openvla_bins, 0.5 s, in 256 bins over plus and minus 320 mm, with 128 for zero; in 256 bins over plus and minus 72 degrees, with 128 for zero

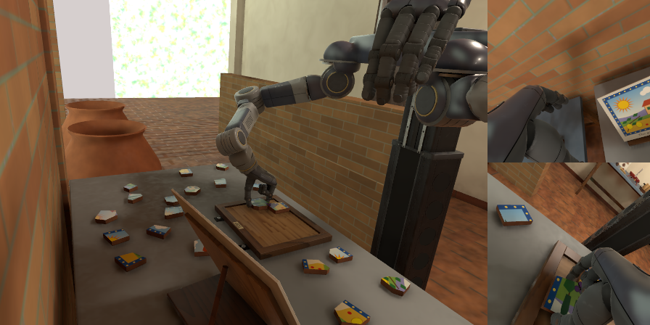R 49 123 1048, -6 95 32, 90 -9 43, 32, tips 15 13 124, 16 75 125, 6 45 63, -10 42 56, -22 41 51. L 180 -89 399, -6 95 32, 68 -19 71, 96, tips 15 12 123, 21 -106 124, 4 -106 125, -13 -107 122, -28 -104 102. Base. Camera 475, 6 -95 -32

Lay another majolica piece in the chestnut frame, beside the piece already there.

128 127 128 128 127 128 96 128 121 129 128 135 129 128 128 128 128 128 128 128 128 128 128 128 128 128 128 128 255 128 128 128 128 128 128 128 128 128 128 128 128 128 128 128 128 128 128
